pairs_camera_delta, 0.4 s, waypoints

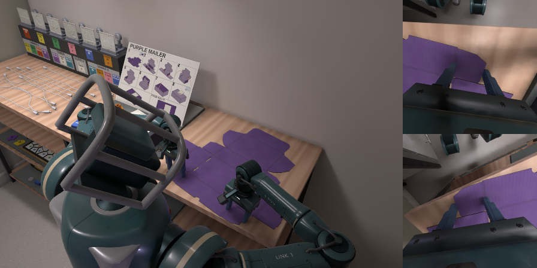R 121 267 1044, -9 74 66, -73 -50 46, 61. L -98 141 1198, 5 83 56, -74 -35 58, 61. Base. Camera 1726, 2 -79 -61

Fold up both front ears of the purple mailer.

R: position x=+5 y=-8 z=-16 rotation rx=+0.5 ry=-1.4 rz=-0.6 grip=-1 | L: position x=+10 y=+1 z=-27 rotation rx=-0.8 ry=-0.4 rz=-1.3 grip=-1 | base forward=+0 left=+0 turn_left=+0.0
